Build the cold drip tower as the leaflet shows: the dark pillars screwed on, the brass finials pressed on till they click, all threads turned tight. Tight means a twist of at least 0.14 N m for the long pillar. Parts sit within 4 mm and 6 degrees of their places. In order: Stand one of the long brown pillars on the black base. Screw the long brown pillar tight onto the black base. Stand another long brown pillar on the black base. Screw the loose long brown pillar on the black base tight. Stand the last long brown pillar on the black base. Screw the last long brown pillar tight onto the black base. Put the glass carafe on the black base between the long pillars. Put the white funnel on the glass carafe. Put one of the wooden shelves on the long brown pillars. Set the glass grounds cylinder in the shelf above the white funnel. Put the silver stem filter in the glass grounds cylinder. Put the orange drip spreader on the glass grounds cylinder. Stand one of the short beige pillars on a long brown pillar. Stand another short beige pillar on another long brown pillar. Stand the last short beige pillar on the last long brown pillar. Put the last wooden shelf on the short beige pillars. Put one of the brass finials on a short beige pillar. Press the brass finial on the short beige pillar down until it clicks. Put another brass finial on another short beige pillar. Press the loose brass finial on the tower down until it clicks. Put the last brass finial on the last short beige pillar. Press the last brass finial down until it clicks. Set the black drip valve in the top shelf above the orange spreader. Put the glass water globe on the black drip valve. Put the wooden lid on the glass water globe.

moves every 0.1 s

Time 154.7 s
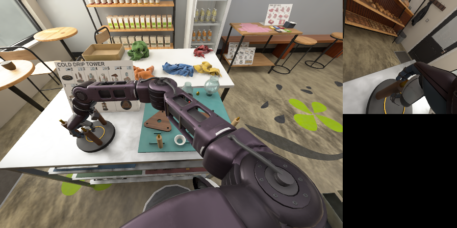C552 R406607305501600500418501443031t512517604i519561605m505562605r492533555l482533549e489560313 E472552

R499500498500463500500
R500499498500473500500t501504500m500495500
R500499498500486500500t500503500i500495500m500495500
R500499500501505500500t500502500i500499500m500499500e506496506
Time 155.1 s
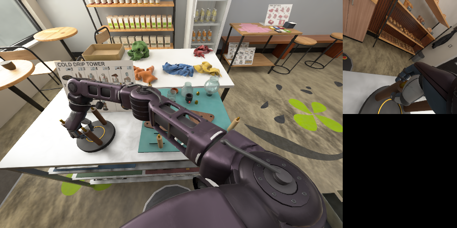C552 R406607305500600499447499415024t513520604i519556605m505556605r492533555l482533549e478560305 E472552

R500500500502526500500t500507499i500498499m500498499r500501499l501500499
R501500500501539500500t500513497i500496499m500496498r500500497l501500498
R501499499500543500500t501514496i499495498
R500499498500544500500t503514496i499492498m500494498l500500498
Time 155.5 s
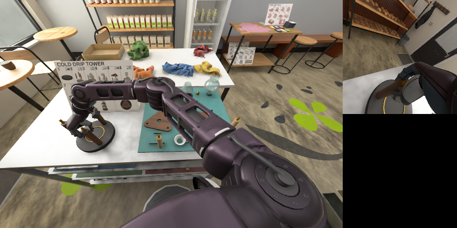C552 R406606305501600501413501451019t511523604i520555605m506554604r492534553l483533548e491558314 E472552

R500499497500544501500r500500498l500500498e513472510
R500499497500543501500t504513497m499494498r500500498
R500499497500541501500r500500498l500500498
R499499497500546500500t505513497r500500498
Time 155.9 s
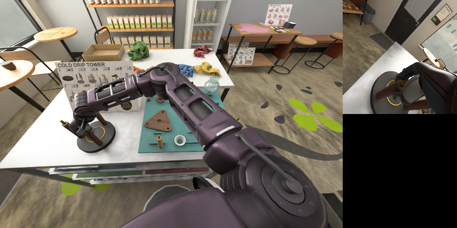C552 R407608305500600500401500513018t510523604i520554605m505553605r492533551l482533546e494549317 E472552

R499499497500551500500
R499499497501553500500i499492498r500501498l500501498
R498499497501550500500
R498498497501532500500
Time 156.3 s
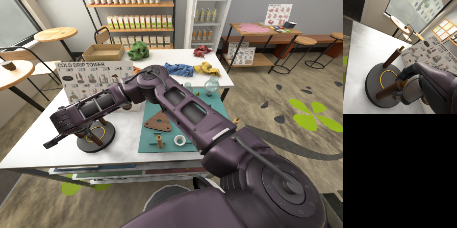C552 R407608305500600499436501577018t511523604i520554605m505553605r492534549l482534544e484549311 E472552

R499498497501513500500
Rt506513497r499501499l500501499
hold
Rt505510497i499494498m500495498
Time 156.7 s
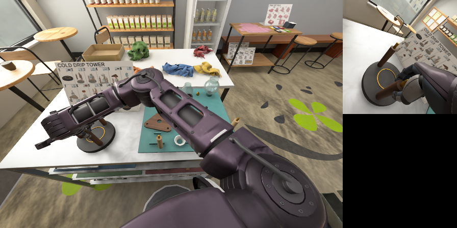C552 R407608305499600500445500584018t511523604i520554605m505554605r492535548l482535543e483550309 E472552

Rt501503499i500498499m500498499r501500500
R498499498500498499500t500499500i500501500m500501500r501499501l500499501
R498499498500482499500t500497500i500503500m500503500e511509508
R499499498500464500500t500495500i500505500m500505500
